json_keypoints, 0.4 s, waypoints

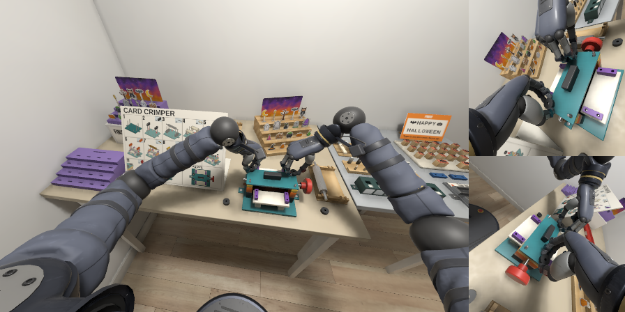R 545 -91 113, 0 0 -100, -22 98 0, 17, tips 17 30 124, 24 62 125, 6 63 124, -9 40 60, -21 39 55. L 527 59 111, -1 0 -100, -86 51 0, 18, tips 14 -31 123, 23 -64 125, 6 -63 124, -10 -40 61, -21 -40 55. Base. Camera 131 21 522, 72 18 -67, 25 -97 0
{"right": {"points": [544.6, -90.9, 232.8, 548.7, -109.6, 112.9, 540.4, -73.3, 112.7], "thumb": [16.5, 30.4, 123.8], "index": [24.2, 62.5, 124.8], "middle": [6.0, 62.7, 124.4], "ring": [-9.5, 40.0, 60.3], "little": [-21.1, 39.2, 54.5]}, "left": {"points": [527.7, 59.2, 231.4, 510.6, 68.5, 111.5, 543.0, 49.2, 111.3], "thumb": [14.5, -30.8, 123.4], "index": [23.3, -64.0, 124.8], "middle": [5.8, -63.0, 124.4], "ring": [-9.9, -40.5, 61.0], "little": [-21.0, -39.8, 54.9]}, "base": [0.0, 0.0, 0.000]}

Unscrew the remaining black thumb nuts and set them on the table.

{"right": {"points": [544.4, -90.7, 233.3, 554.4, -112.0, 113.4, 534.9, -69.9, 113.3], "thumb": [16.2, 25.9, 124.1], "index": [23.8, 66.5, 124.9], "middle": [6.2, 68.0, 124.5], "ring": [-9.5, 40.1, 61.0], "little": [-20.8, 39.3, 56.0]}, "left": {"points": [528.2, 57.6, 232.0, 505.8, 65.0, 112.1, 550.0, 50.4, 112.0], "thumb": [14.4, -26.2, 123.9], "index": [23.3, -68.2, 124.8], "middle": [5.7, -67.7, 124.7], "ring": [-9.9, -40.5, 62.6], "little": [-20.9, -39.8, 57.0]}, "base": [0.1, 0.0, 0.000]}
